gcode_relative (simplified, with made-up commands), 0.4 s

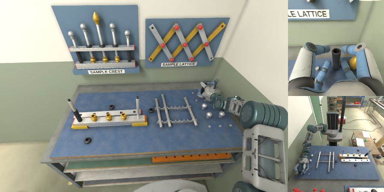R 733 -331 86, 96 -7 -28, -25 -69 -68, 53, tips 0 -36 157, 35 0 157, 0 36 157, -35 0 157. Base. Head -4 43. Camera 23 158 682, 73 -5 -68, -6 -100 0

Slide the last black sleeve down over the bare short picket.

G91 G1 X0.4 Y0.2 Z0.5 A0.0 B-0.4 C0.1 S47.7
M100 (thumb) 0.0 3.5 -0.6
M100 (index) -4.3 0.0 -0.1
M100 (middle) 0.0 -4.3 -0.2
M100 (ring) 5.3 0.0 -0.1
